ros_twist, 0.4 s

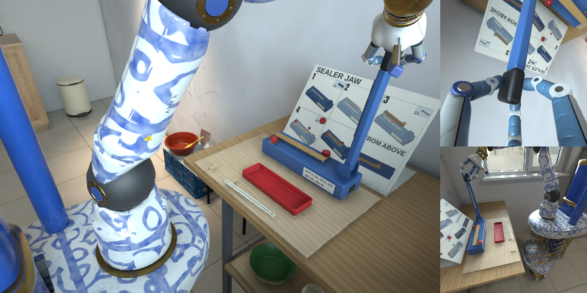R 636 -128 1175, 68 30 -67, -17 95 26, 25, tips 0 -24 146, 15 12 144, -15 12 145. Base. Camera -44 -425 1355, 50 68 -54, 80 -60 -1

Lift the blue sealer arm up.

twist: {linear: {x: 0.000, y: -0.059, z: -0.004}, angular: {x: 0.19, y: 0.00, z: 0.00}}
gripper: {position: 0.010}
thumb: {thumb_x: 0.000, thumb_y: 0.000, thumb_z: 0.000}
index: {index_x: 0.000, index_y: 0.000, index_z: 0.000}
middle: {middle_x: 0.000, middle_y: 0.000, middle_z: 0.000}
cmd_vel: {linear: {x: 0.000, y: 0.000}, angular: {z: 0.000}}
